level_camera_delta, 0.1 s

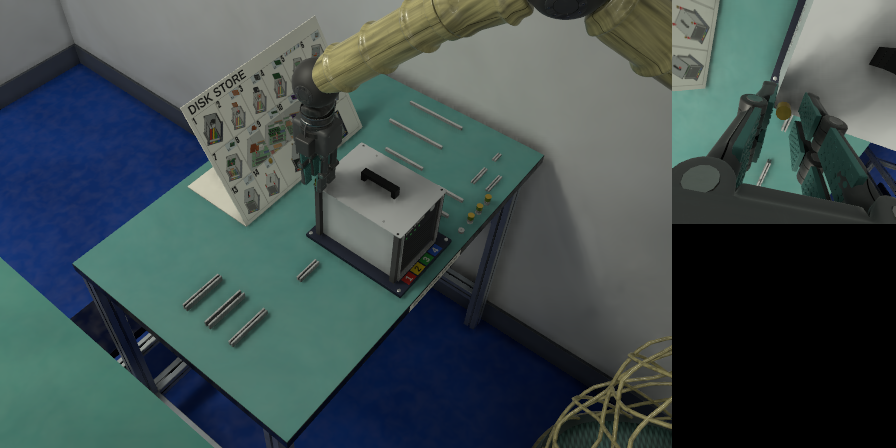R -33 992 949, 0 100 0, 82 0 -57, 24. Base. Camera 1187, 0 77 64, 100 0 0

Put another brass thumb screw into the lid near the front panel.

R500474500500500500500 B500500500
